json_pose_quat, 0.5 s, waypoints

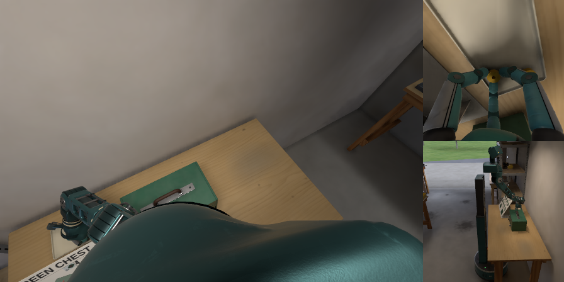R 403 342 20, 0 0 -100, 59 -81 0, 23, tips 0 -20 153, 18 11 153, -16 9 153. Base. Head -26 57. Camera 92 -31 876, 49 -23 -84, -43 -90 0
{"arm": {"position": [0.403, 0.342, 0.020], "rotation": [0.001, 0.950, 0.312, -0.001], "gripper": 0.023, "thumb": [0.000, -0.020, 0.153], "index": [0.018, 0.011, 0.153], "middle": [-0.016, 0.009, 0.153]}, "base": [0.000, 0.000, 0.000], "head": [-0.447, 1.001]}

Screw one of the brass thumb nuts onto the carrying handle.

{"arm": {"position": [0.405, 0.341, 0.026], "gripper": 0.004, "thumb": [0.000, 0.003, 0.140], "index": [-0.011, -0.006, 0.133], "middle": [0.014, -0.008, 0.132]}, "base": [0.000, 0.000, -0.001]}
